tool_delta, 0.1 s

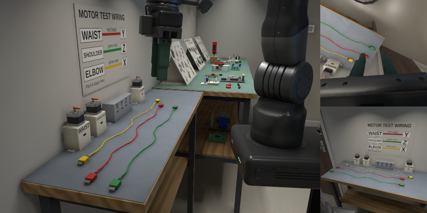R -3 91 544, -8 100 -3, 28 -1 -96, 35. Camera 362, 0 29 96, 100 1 0

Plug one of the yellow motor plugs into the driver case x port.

R470469530499496485500
